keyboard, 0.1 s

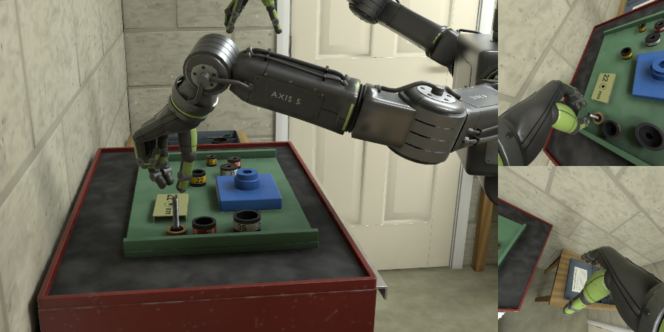R 11 159 1494, 0 100 0, -99 0 17, 96, tips 15 -12 123, 21 106 124, 4 106 125, -13 107 122, -28 104 102. L -119 328 897, 1 100 1, 77 0 -63, 19, tips 15 -30 125, 23 -64 125, 7 -64 125, -10 -40 66, -22 -39 59. Base. Camera 431, 0 32 95, 100 0 0

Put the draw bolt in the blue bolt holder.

L> d1 f9 s1 x8 thumb 0 -1 0 index 0 2 0 middle 0 3 0
